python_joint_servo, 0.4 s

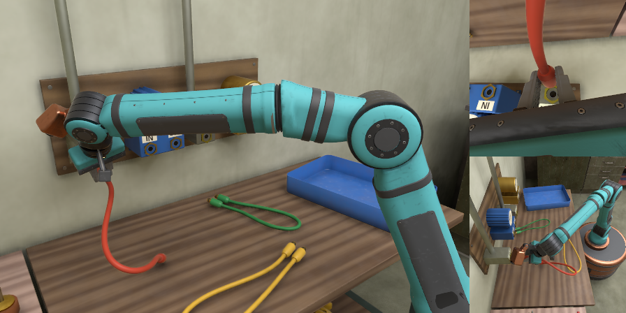R joints -42 19 76 -35 70 50, 779 475 1005, 56 -22 -80, 8 97 -21, 24. Camera -101 778 1392, 72 -59 -37, -64 -77 -1
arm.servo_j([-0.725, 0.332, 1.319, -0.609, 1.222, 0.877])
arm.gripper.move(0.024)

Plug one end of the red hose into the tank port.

arm.servo_j([-0.708, 0.350, 1.278, -0.593, 1.237, 0.844])
arm.gripper.move(0.001)
